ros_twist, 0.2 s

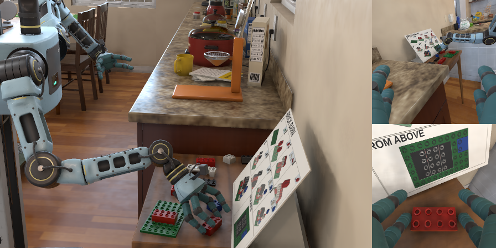R 594 -455 34, 63 -44 -64, -58 -82 0, 67, tips 18 -43 131, 19 40 131, -19 43 131, -19 -40 131. L 283 339 242, 42 -91 -7, -89 -40 -21, 112, tips 19 66 131, 19 -66 131, -19 -66 131, -19 66 131. Base. Camera 432 -1496 682, 7 94 -35, 100 -7 3

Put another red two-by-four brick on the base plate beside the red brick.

right_twist: {linear: {x: 0.000, y: 0.000, z: 0.000}, angular: {x: 0.00, y: 0.00, z: 0.00}}
right_gripper: {position: 0.060}
right_thumb: {thumb_x: 0.000, thumb_y: 0.017, thumb_z: 0.000}
right_index: {index_x: 0.000, index_y: 0.000, index_z: 0.001}
right_middle: {middle_x: 0.000, middle_y: -0.012, middle_z: 0.000}
right_ring: {ring_x: 0.000, ring_y: 0.000, ring_z: 0.001}
left_twist: {linear: {x: 0.000, y: 0.000, z: 0.000}, angular: {x: 0.00, y: 0.00, z: 0.00}}
left_gripper: {position: 0.112}
left_thumb: {thumb_x: 0.000, thumb_y: 0.000, thumb_z: 0.000}
left_index: {index_x: 0.000, index_y: 0.000, index_z: 0.000}
left_middle: {middle_x: 0.000, middle_y: 0.000, middle_z: 0.000}
left_ring: {ring_x: 0.000, ring_y: 0.000, ring_z: 0.000}
cmd_vel: {linear: {x: 0.000, y: 0.000}, angular: {z: 0.00}}
